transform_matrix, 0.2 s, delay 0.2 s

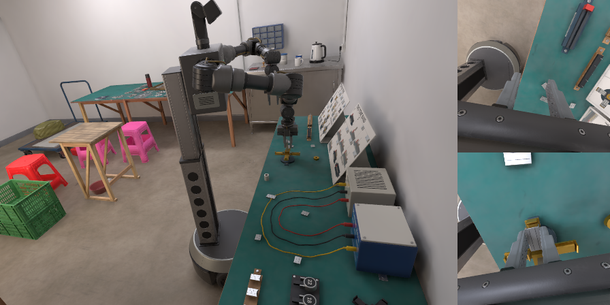R 441 14 71, 0 0 -100, 96 -27 0, 21. L 408 331 231, 1 0 -100, 98 -17 1, 42. Base. Camera 218 -1349 780, -8 88 -46, 99 2 -13
right matrix: 0.270 0.963 -0.001 0.441 0.963 -0.270 -0.002 0.014 -0.002 -0.001 -1.000 0.071; gripper: 0.021
left matrix: 0.173 0.985 0.005 0.408 0.985 -0.172 -0.004 0.331 -0.003 0.006 -1.000 0.231; gripper: 0.042
base: 0.000 0.000 0.000

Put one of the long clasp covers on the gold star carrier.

right matrix: 0.270 0.963 -0.003 0.441 0.963 -0.270 -0.003 0.013 -0.004 -0.002 -1.000 0.058; gripper: 0.000
left matrix: 0.173 0.985 0.005 0.408 0.985 -0.173 -0.004 0.331 -0.003 0.006 -1.000 0.231
